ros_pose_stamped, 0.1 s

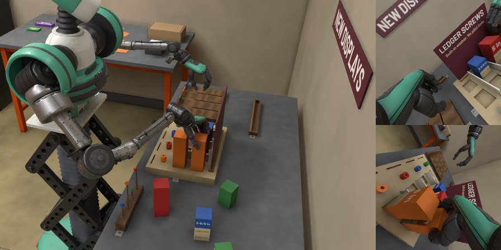R 462 75 943, 42 1 -91, -5 100 -1, 54, tips 15 11 124, 21 80 125, 4 80 125, -12 80 122, -28 77 109. L 398 438 981, 24 -5 -97, -95 20 -24, 28, tips 15 -25 124, 21 -68 125, 4 -68 125, -12 -69 122, -28 -71 110. Base. Camera 635 -1084 1804, -15 82 -56, 97 22 5
right_pose: {position: {x: 0.4624, y: 0.0746, z: 0.9425}, orientation: {x: -0.025, y: 0.976, z: -0.002, w: 0.217}}
right_gripper: {position: 0.0543}
right_thumb: {thumb_x: 0.0149, thumb_y: 0.0106, thumb_z: 0.1245}
right_index: {index_x: 0.0208, index_y: 0.0801, index_z: 0.1254}
right_middle: {middle_x: 0.0040, middle_y: 0.0797, middle_z: 0.1253}
right_ring: {ring_x: -0.0123, ring_y: 0.0795, ring_z: 0.1218}
right_little: {little_x: -0.0281, little_y: 0.0766, little_z: 0.1093}
left_pose: {position: {x: 0.3977, y: 0.4377, z: 0.9810}, orientation: {x: -0.623, y: 0.772, z: -0.096, w: 0.078}}
left_gripper: {position: 0.0282}
left_thumb: {thumb_x: 0.0150, thumb_y: -0.0250, thumb_z: 0.1241}
left_index: {index_x: 0.0209, index_y: -0.0682, index_z: 0.1254}
left_middle: {middle_x: 0.0042, middle_y: -0.0680, middle_z: 0.1254}
left_ring: {ring_x: -0.0123, ring_y: -0.0686, ring_z: 0.1220}
left_little: {little_x: -0.0278, little_y: -0.0707, little_z: 0.1096}
base: {forward: 0.0000, left: 0.0000, turn_left: 0.000}

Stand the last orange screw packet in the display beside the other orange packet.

right_pose: {position: {x: 0.4619, y: 0.0755, z: 0.9482}, orientation: {x: -0.025, y: 0.976, z: -0.002, w: 0.218}}
right_gripper: {position: 0.0652}
right_thumb: {thumb_x: 0.0149, thumb_y: 0.0066, thumb_z: 0.1245}
right_index: {index_x: 0.0208, index_y: 0.0851, index_z: 0.1255}
right_middle: {middle_x: 0.0040, middle_y: 0.0857, middle_z: 0.1253}
right_ring: {ring_x: -0.0123, ring_y: 0.0855, ring_z: 0.1218}
right_little: {little_x: -0.0281, little_y: 0.0866, little_z: 0.1093}
left_gripper: {position: 0.0281}
left_thumb: {thumb_x: 0.0155, thumb_y: -0.0250, thumb_z: 0.1242}
left_index: {index_x: 0.0209, index_y: -0.0681, index_z: 0.1254}
left_middle: {middle_x: 0.0042, middle_y: -0.0681, middle_z: 0.1257}
left_ring: {ring_x: -0.0123, ring_y: -0.0687, ring_z: 0.1220}
left_little: {little_x: -0.0278, little_y: -0.0709, little_z: 0.1096}
base: {forward: 0.0000, left: -0.0001, turn_left: 0.000}
